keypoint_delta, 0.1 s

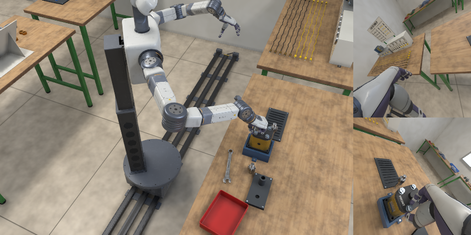R 359 1192 1016, 0 100 0, 98 0 20, 11, tips 16 28 124, 16 65 125, 7 45 63, -10 43 56, -22 42 51. L 296 1074 1718, 0 100 0, -99 0 -17, 96, tips 15 12 123, 21 -106 124, 4 -106 125, -13 -107 122, -28 -104 102. Base. Camera 1372, -2 73 69, 100 3 0

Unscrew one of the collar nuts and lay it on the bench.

R501501500495499511505499487t500500500i500501500m500500500r500500500l501500500 L501500500 B500500500
